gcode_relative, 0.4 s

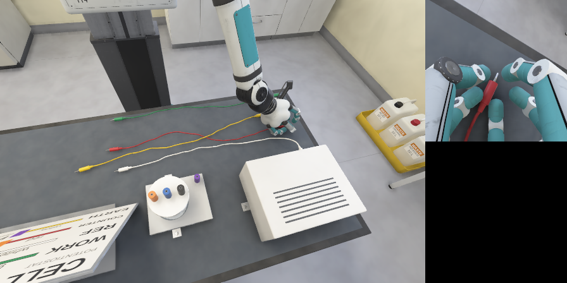R 520 544 877, 9 71 -70, 92 -33 -22, 31, tips 0 -24 146, 23 -7 147, 14 19 147, -14 19 146, -22 -7 147. Base. Camera 853 133 1444, -48 18 -86, 25 97 6

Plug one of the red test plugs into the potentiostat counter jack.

G91 G1 X0.0 Y-0.2 Z-5.0 A0.0 B0.0 C0.0 S15.2
M100 (thumb) 0.0 5.5 0.1
M100 (index) -4.4 1.3 0.2
M100 (middle) -2.6 -3.7 0.1
M100 (ring) 2.8 -2.6 0.2
M100 (little) 3.9 1.2 0.0
